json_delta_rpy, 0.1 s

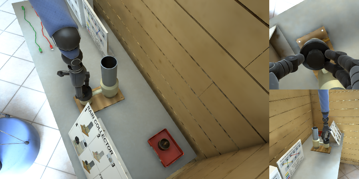R 484 -638 190, 0 0 -100, 89 45 0, 47, tips 0 -35 176, 15 34 178, -15 35 178. Base. Camera 178 -982 971, 49 12 -87, 43 -89 12

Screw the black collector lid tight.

{"arm": {"position": {"x": 0.9, "y": -0.3, "z": 0.2}, "rotation": {"roll": -0.4, "pitch": 0.1, "yaw": 6.0}}}
